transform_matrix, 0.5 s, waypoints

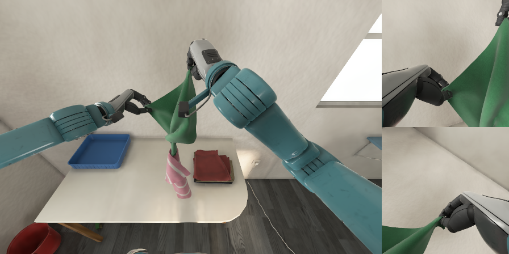R 489 -6 866, 78 22 -59, 57 16 81, 0, tips 15 46 121, 21 55 126, 4 54 124. L 514 149 719, 42 -59 -69, -89 -12 -44, 0, tips 17 -43 123, 21 -55 125, 4 -51 123. Base. Head 0 42. Camera 93 0 1012, 74 0 -67, 0 -100 0
right matrix: -0.266 0.572 0.776 0.489 0.964 0.157 0.215 -0.006 0.001 0.805 -0.593 0.866; gripper: 0.000; thumb: 0.015 0.046 0.121; index: 0.021 0.055 0.126; middle: 0.004 0.054 0.124
left matrix: -0.174 -0.892 0.418 0.514 -0.799 -0.120 -0.589 0.149 0.575 -0.437 -0.692 0.719; gripper: 0.000; thumb: 0.017 -0.043 0.123; index: 0.021 -0.055 0.125; middle: 0.004 -0.051 0.123
base: 0.000 0.000 0.000
head: 0.000 0.734

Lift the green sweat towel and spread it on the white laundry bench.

right matrix: -0.238 0.597 0.766 0.501 0.971 0.147 0.188 -0.016 0.000 0.788 -0.615 0.856; thumb: 0.020 0.076 0.104; index: 0.019 0.030 0.112; middle: 0.005 0.044 0.118
left matrix: -0.217 -0.814 0.538 0.516 -0.895 -0.054 -0.442 0.178 0.389 -0.578 -0.718 0.755; thumb: 0.021 -0.076 0.104; index: 0.019 -0.030 0.112; middle: 0.005 -0.043 0.118
